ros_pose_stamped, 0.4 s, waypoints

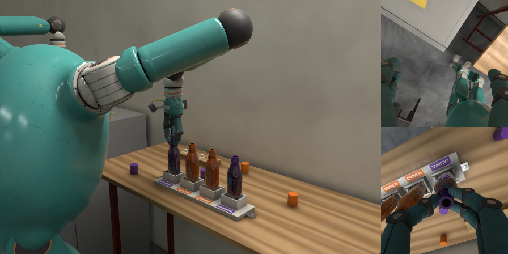R 354 -148 157, 1 0 -100, 35 94 0, 10, tips 0 -14 145, 12 14 147, -12 13 147. L 258 429 296, -1 0 -100, 49 -87 0, 126, tips 0 75 145, 12 -74 147, -12 -74 147. Base. Camera -402 -961 501, 69 67 -26, 70 -72 0
right_pose: {position: {x: 0.3544, y: -0.1480, z: 0.1567}, orientation: {x: 0.178, y: 0.984, z: 0.000, w: 0.003}}
right_gripper: {position: 0.0097}
right_thumb: {thumb_x: 0.0000, thumb_y: -0.0136, thumb_z: 0.1452}
right_index: {index_x: 0.0115, index_y: 0.0136, index_z: 0.1466}
right_middle: {middle_x: -0.0115, middle_y: 0.0128, middle_z: 0.1465}
left_pose: {position: {x: 0.2582, y: 0.4294, z: 0.2963}, orientation: {x: -0.967, y: -0.255, z: 0.004, w: 0.001}}
left_gripper: {position: 0.1261}
left_thumb: {thumb_x: 0.0000, thumb_y: 0.0751, thumb_z: 0.1454}
left_index: {index_x: 0.0115, index_y: -0.0740, index_z: 0.1466}
left_middle: {middle_x: -0.0115, middle_y: -0.0740, middle_z: 0.1466}
base: {forward: 0.0000, left: 0.0000, turn_left: 0.000}

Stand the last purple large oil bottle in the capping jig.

right_pose: {position: {x: 0.3543, y: -0.1481, z: 0.1569}, orientation: {x: 0.173, y: 0.985, z: 0.001, w: -0.001}}
right_gripper: {position: 0.0147}
right_thumb: {thumb_x: 0.0000, thumb_y: -0.0170, thumb_z: 0.1456}
right_index: {index_x: 0.0115, index_y: 0.0166, index_z: 0.1466}
right_middle: {middle_x: -0.0115, middle_y: 0.0157, middle_z: 0.1465}
left_pose: {position: {x: 0.2581, y: 0.4294, z: 0.2965}, orientation: {x: -0.967, y: -0.256, z: 0.004, w: 0.001}}
base: {forward: 0.0004, left: 0.0005, turn_left: 0.000}
